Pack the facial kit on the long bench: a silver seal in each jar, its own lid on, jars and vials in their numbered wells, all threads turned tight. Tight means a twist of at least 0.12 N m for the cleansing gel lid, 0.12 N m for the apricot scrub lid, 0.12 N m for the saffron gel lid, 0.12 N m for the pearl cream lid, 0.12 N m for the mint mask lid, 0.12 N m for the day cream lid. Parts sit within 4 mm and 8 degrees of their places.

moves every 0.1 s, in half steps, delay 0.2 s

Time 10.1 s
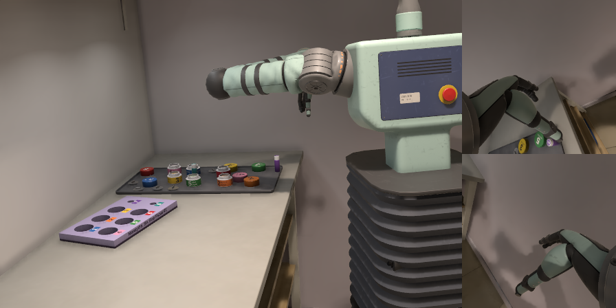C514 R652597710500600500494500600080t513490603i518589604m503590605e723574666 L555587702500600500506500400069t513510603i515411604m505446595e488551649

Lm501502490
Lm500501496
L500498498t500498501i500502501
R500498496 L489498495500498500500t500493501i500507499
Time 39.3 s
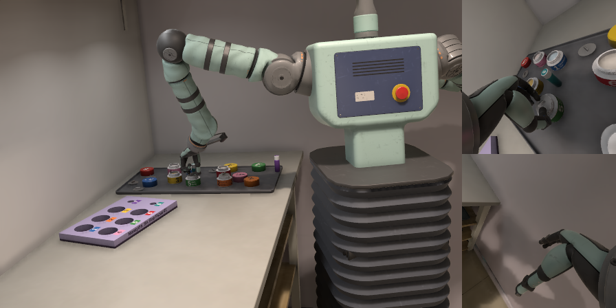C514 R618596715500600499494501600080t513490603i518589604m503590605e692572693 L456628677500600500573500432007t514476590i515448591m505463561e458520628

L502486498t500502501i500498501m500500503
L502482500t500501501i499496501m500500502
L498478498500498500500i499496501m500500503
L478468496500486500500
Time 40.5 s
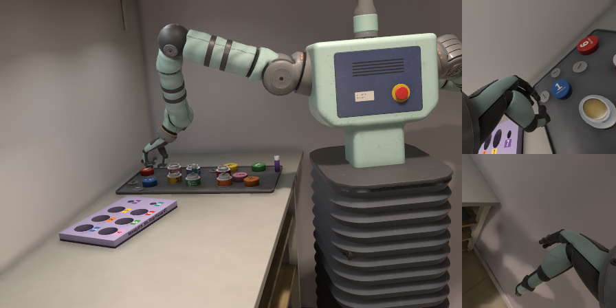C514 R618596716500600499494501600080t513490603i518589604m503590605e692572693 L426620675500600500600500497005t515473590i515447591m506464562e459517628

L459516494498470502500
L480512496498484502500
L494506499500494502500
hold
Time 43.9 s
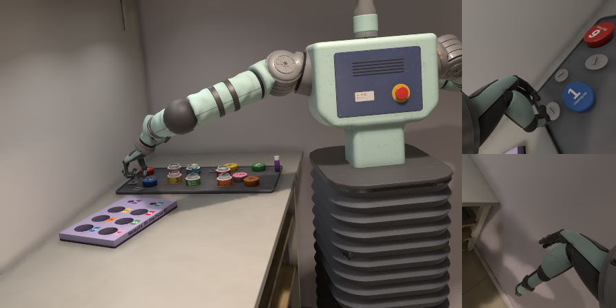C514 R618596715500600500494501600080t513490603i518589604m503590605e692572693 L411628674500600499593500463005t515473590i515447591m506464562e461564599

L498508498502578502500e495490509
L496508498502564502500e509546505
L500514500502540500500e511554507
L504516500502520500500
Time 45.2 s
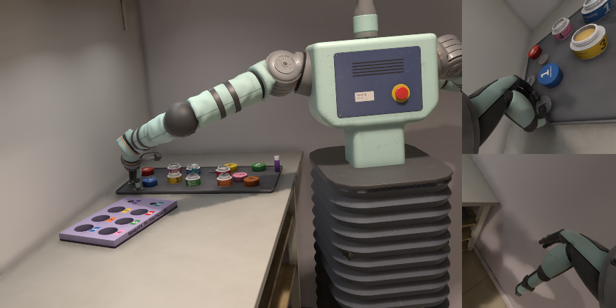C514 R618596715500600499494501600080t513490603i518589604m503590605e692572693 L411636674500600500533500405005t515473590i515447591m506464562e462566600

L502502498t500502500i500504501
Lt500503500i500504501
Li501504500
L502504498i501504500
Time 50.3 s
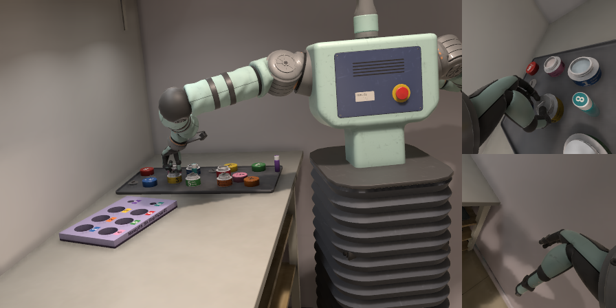C514 R618596715500600500494501600080t513490603i518589604m503590605e692572693 L440628689500600500573500432008t515476590i515447591m506464559e458557603

Lt500495499i501506499m500500497
L502494500
L502488500t500497499m500500497
L502484498t500498499m500500497
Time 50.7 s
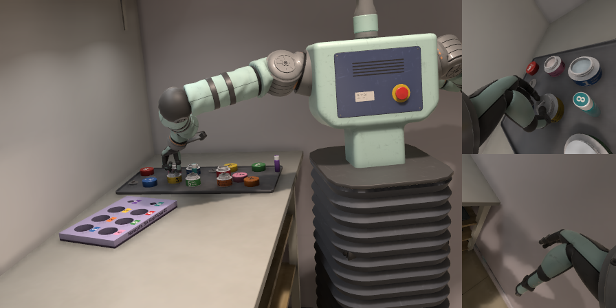C514 R618596716500600499494501600080t513490603i518589604m503590605e692572693 L440628689500600500573500432005t515474590i515449590m505464560e458557603

L504482498t500502501i499497501m500500504
L496480498i499496502
L470476501500496500500m500500502
L442476505500492500500m500500502
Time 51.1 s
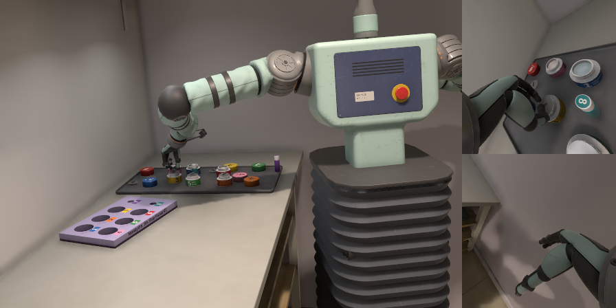C514 R618596715500600499494501600080t513490603i518589604m503590605e692572693 L440626689500600500573500432002t515471589i516451590m505464558e458555603

L416484508500488500500
L400492509500484500500
L398498509500484502500
L408500508500486502500
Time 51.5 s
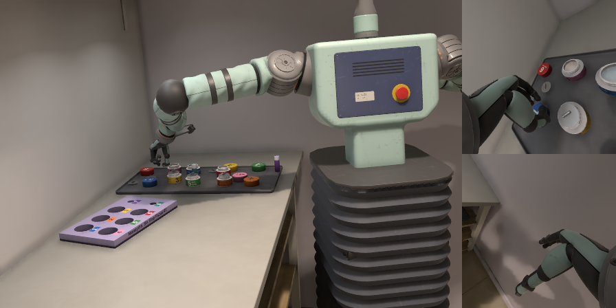C514 R618596715500600500494501600080t513490603i518589604m503590605e692572693 L428622691501600500577500436006t515474590i515447592m506464562e456552606

L430502506500490502500
L452504504500494502500
L476504500500496502500
L494502499
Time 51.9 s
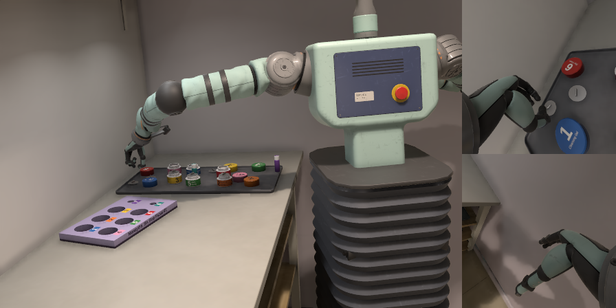C514 R618596716500600499494501600080t513490603i518589604m503590605e692572693 L408623693501600500583499444006t515474590i515447592m506464563e455554615

hold
L502498498
hold
hold
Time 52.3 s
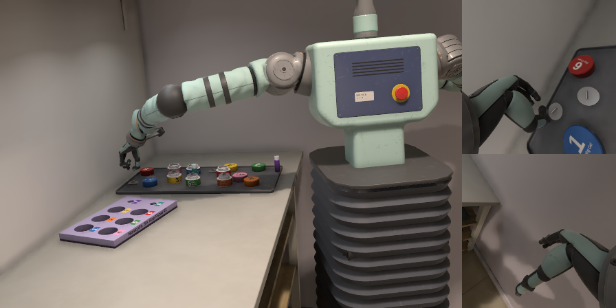C514 R618596715500600499494501600080t513490603i518589604m503590605e692572693 L404624693500600500584500446006t515474590i515447592m506464563e455556617

L502502498
L500512498500502500500
L498526498500504500500
L500536498500506500500
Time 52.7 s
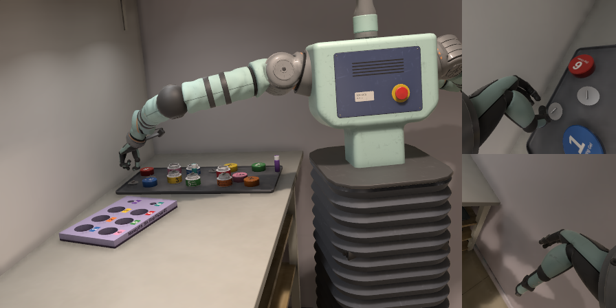C514 R618596715500600499494501600080t513490603i518589604m503590605e692572693 L404625693500600500584500446006t515474590i515447592m506464563e455557617

L502534498
L502524498
L502514496
L502506498
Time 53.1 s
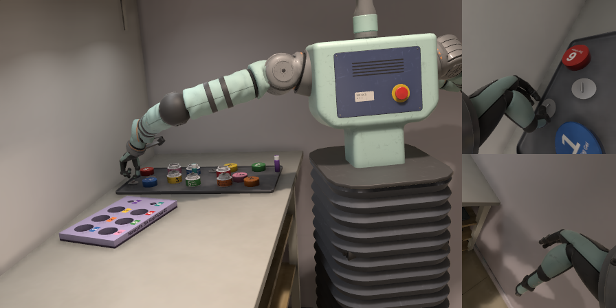C514 R618596715500600499494501600080t513490603i518589604m503590605e692572693 L404633693501600500582499443006t515474590i515447592m506464563e456563619

hold
hold
L502498498t500497500i500503500
L502500498t500495500i501505500
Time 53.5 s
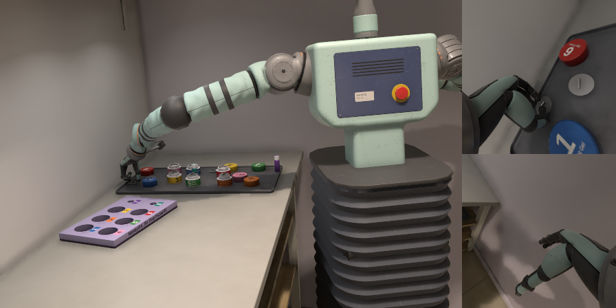C514 R618596715500600499494501600080t513490603i518589604m503590605e692572693 L404635693500600500582500443006t515474590i515447592m506464563e457565619

L502502498i501505500
L502502498i501505500
L502502498t500503500i500505500
L502504498500500500500i500505500
Lt500501500i500501500
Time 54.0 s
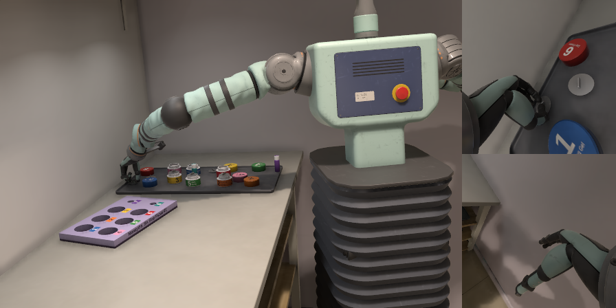C514 R618596715500600500494501600080t513490603i518589604m503590605e692572693 L404636693500600500582500443000t515470590i516452592m506464563e457565619

Lt500496499i500501499m500500499
Lt501493498i501502498m500500497
hold
L502494498m500500497
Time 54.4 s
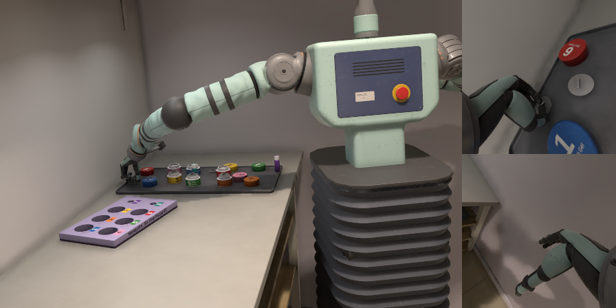C514 R618596715500600499494501600080t513490603i518589604m503590605e692572693 L404636693500600500582500443000t515471590i516456591m506464563e457565619

L502482498t500497499i500502500m500500497
L508460503i500503499
L521442510m500500497
L544442524t500497499i500504498
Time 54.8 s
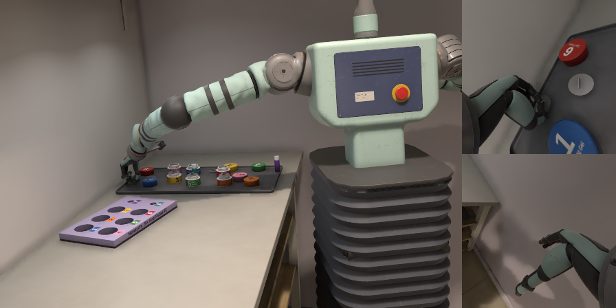C514 R618596716500600499494501600080t513490603i518589604m503590605e692572693 L404635693500600500582500443000t515468589i517456590m506464559e457564619

L566450540500498500500m500500497
L581464549500496500500
L587478554i501504498m500500498
L585490554500498500500
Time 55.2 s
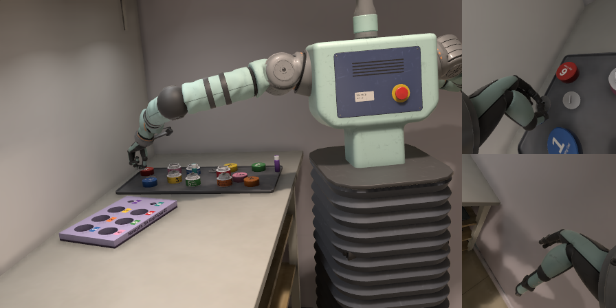C514 R618596715500600500494500600080t513490603i518589604m503590605e692572693 L413624699500600500583500444000t514468590i516456591m506464556e455557618

L579494549
L564494538t501496498m500499499
L549494528
L529496513
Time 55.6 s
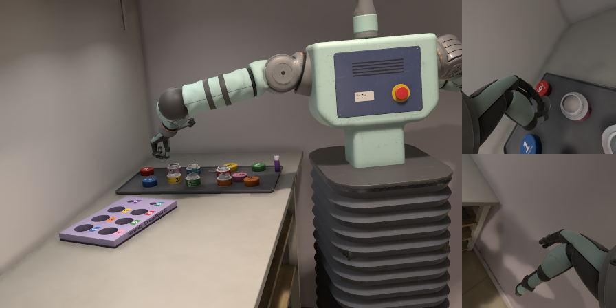C514 R618596716500600499494501600080t513490603i518589604m503590605e692572693 L431621711499600500584501445000t514468590i516457591m506464554e455560625

L512496505
L504496502500498498500
hold
L502498498
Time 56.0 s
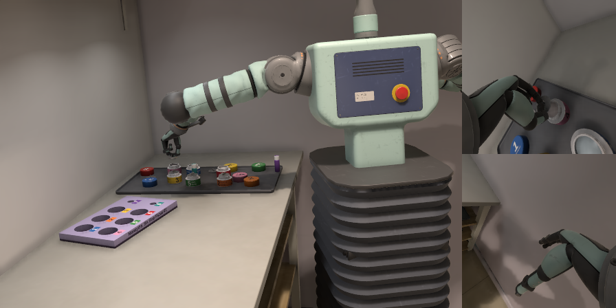C514 R618596715500600499494501600080t513490603i518589604m503590605e692572693 L438621715499600500584501445000t515468590i516457591m506463553e456563628

hold
hold
L500500496
L498506496
L500516496
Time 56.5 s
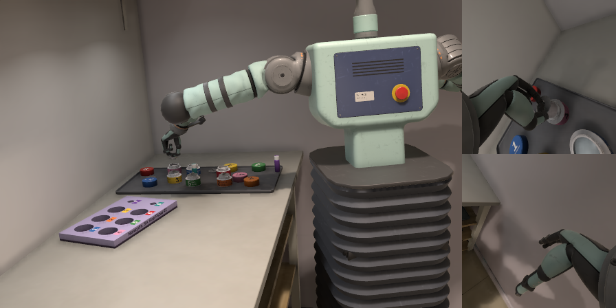C514 R618596715500600499494501600080t513490603i518589604m503590605e692572693 L438621715500600500584500446000t515468590i516457591m506463553e456563628

L500522496
L500522498
L502518500
L502510498
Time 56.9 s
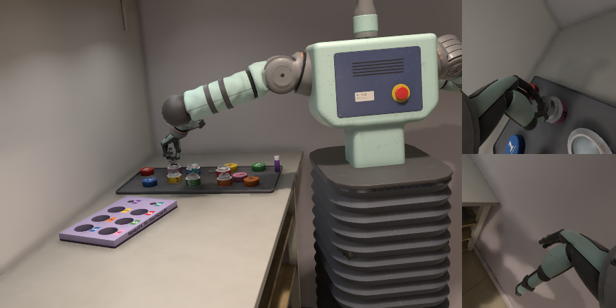C514 R618596715500600499494501600080t513490603i518589604m503590605e692572693 L437625715500600500584500446000t515468590i516457591m506463553e457565628

L502504498
hold
hold
hold
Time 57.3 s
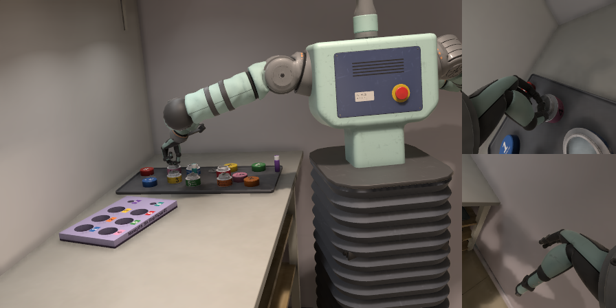C514 R618596715500600499494501600080t513490603i518589604m503590605e692572693 L437628715500600500584500446000t515469590i516457591m506463553e457568629

Lt500498499i500502499
Lt500499500i500500501
L502498498t500501500i500499500
Lt500502500i500498500
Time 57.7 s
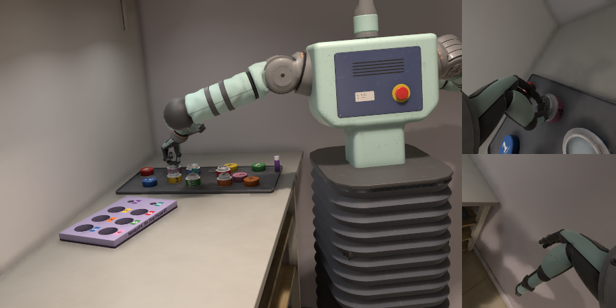C514 R618596715500600499494501600080t513490603i518589604m503590605e692572693 L437628715500600500584500446000t515469590i516457591m506463553e457568629

Lt500503500i500497500
Lt500503500i500496500
Lt500506501i499491501m500501503
Lt500506501i498491502m500501506
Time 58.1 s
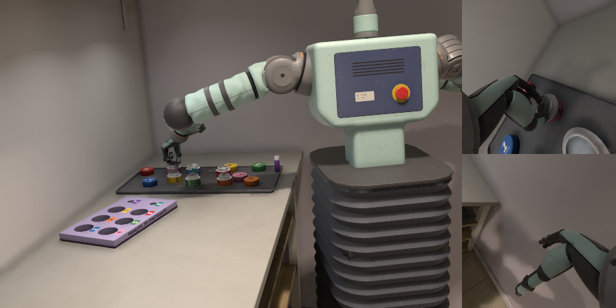C514 R618596715500600499494501600080t513490603i518589604m503590605e692572693 L437628715500600500584500446000t515470590i516456590m506463553e457568629

Lt500506501i498491502m500500507
Li498494502
Lt500501500i499499501m499500504
Lt500496499i500503499m500500501
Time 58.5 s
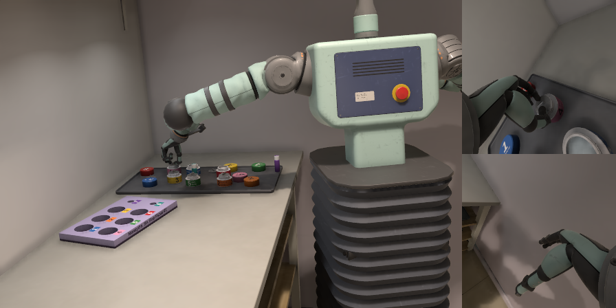C514 R618596715500600500494501600080t513490603i518589604m503590605e692572693 L437628715500600500584500446007t514475590i515448591m506464558e457568629

L500498498t501494499i501505499m500500498
L502496498m500500497
L502492498t500497499m500500497
L502486498i500502500m500500497
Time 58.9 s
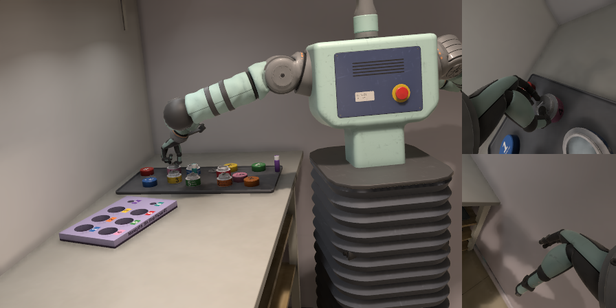C514 R618596715500600499494501600080t513490603i518589604m503590605e692572693 L437628715500600500584500446005t515474589i515449590m505464560e457567629

L502482498t499502502i499497502m500499503
L502480498m500500505
L487478491500488502500t500502501
L464476479500464500500
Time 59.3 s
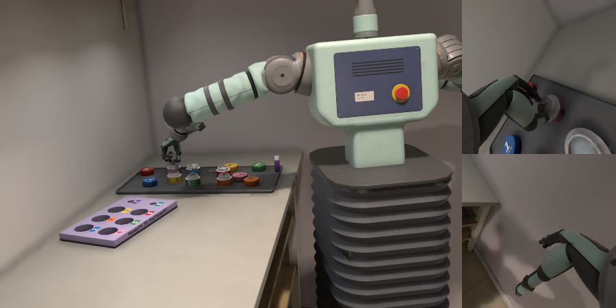C514 R618596715500600499494501600080t513490603i518589604m503590605e692572693 L437627715500600500584500446001t515471589i515451590m505463558e457566628

L445480469502442500500
L434490464500428500500
L439500467500430500500
L453506474500446502500
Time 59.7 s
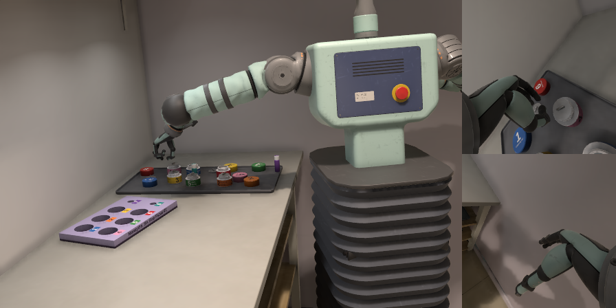C514 R618596715500600499494501600080t513490603i518589604m503590605e692572693 L430623711500600500595500469005t515473590i515448592m505464562e456565629

L470506481498466502500
L485502489498482502500
hold
L502498498
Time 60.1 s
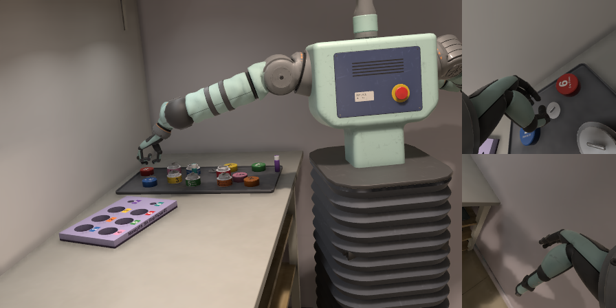C514 R618596716500600499494501600080t513490603i518589604m503590605e692572693 L419624705501600500600499509005t515473590i515448592m505464562e458568634

hold
hold
hold
L502502498
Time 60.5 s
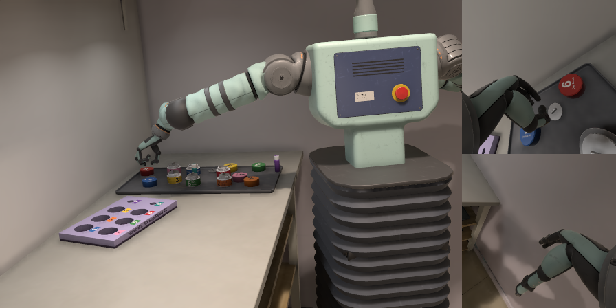C514 R618596715500600499494501600080t513490603i518589604m503590605e692572693 L418625705500600500599500512005t515473590i515448592m505464562e458569635

L500512496
L499526494
L502534496
L502532498
